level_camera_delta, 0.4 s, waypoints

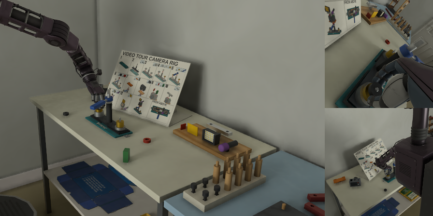R -272 568 1572, 0 100 -1, 67 0 -74, 24, tips 12 20 104, 20 56 106, 5 58 105, -8 35 48, -18 34 44. Base. Camera 636, 1 34 94, 100 -3 0

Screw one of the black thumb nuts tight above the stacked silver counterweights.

R500500500500444500508t501497500i500505500m500505500r500499505l500499503 B500500500
